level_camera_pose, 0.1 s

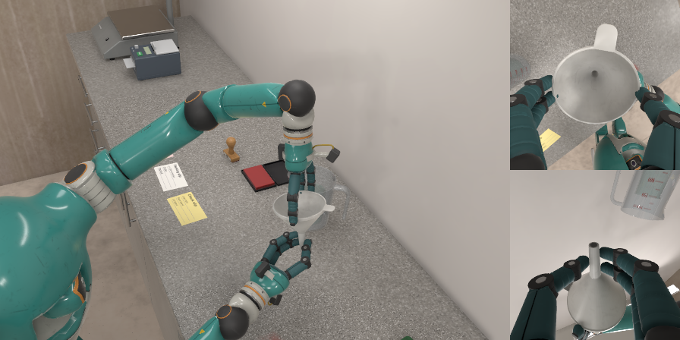R 109 837 833, 64 -23 74, -71 20 68, 12, tips 0 -16 146, 12 13 147, -12 15 147. L 103 737 853, 8 98 -18, -29 -15 -94, 105, tips 0 63 146, 12 -59 147, -12 -58 147. Camera 1914, 1 61 79, 100 -1 0
R527709458564477574429520568012t500500500i500500500m500500500 L526684463508598482471485406105t500500500i500500500m500500500

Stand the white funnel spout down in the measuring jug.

R527709458564477574429520568017t500498499i500503499m500503499 L526684463508598482471485406090t500485502i500512501m500512501
